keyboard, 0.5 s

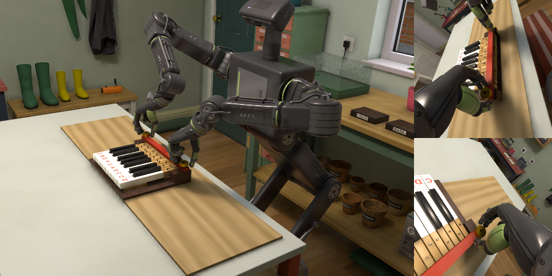R -195 592 1411, -1 100 1, -86 -1 50, 35, tips 15 22 124, 23 71 125, 6 72 126, -10 40 66, -22 39 59. L -48 591 1187, 0 100 -1, 86 -1 -50, 35, tips 15 -22 124, 24 -71 125, 6 -72 126, -10 -40 66, -22 -39 59. Base. Camera 675, 1 40 92, 100 -4 0

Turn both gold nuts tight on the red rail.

R> d1 f2 q41 L> f2 w1 q41
